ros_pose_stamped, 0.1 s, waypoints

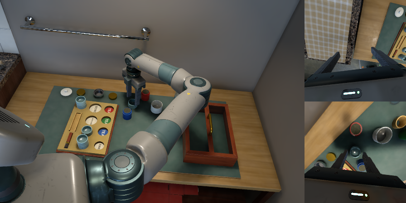R 645 -402 66, 0 0 -100, -92 -38 0, 61. L 648 274 280, 0 0 -100, 0 -100 0, 128. Base. Camera -227 -185 1015, 64 -24 -73, -27 -96 8
right_pose: {position: {x: 0.6454, y: -0.4024, z: 0.0660}, orientation: {x: 0.831, y: -0.557, z: 0.001, w: 0.001}}
right_gripper: {position: 0.0605}
left_pose: {position: {x: 0.6479, y: 0.2742, z: 0.2803}, orientation: {x: -1.000, y: 0.000, z: 0.001, w: 0.001}}
left_gripper: {position: 0.1280}
base: {forward: 0.0000, left: 0.0000, turn_left: 0.000}

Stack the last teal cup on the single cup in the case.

right_pose: {position: {x: 0.6459, y: -0.4005, z: 0.0400}, orientation: {x: 0.831, y: -0.556, z: 0.001, w: 0.000}}
left_pose: {position: {x: 0.6479, y: 0.2741, z: 0.2802}, orientation: {x: -1.000, y: 0.000, z: 0.001, w: 0.001}}
base: {forward: 0.0002, left: 0.0004, turn_left: 0.000}
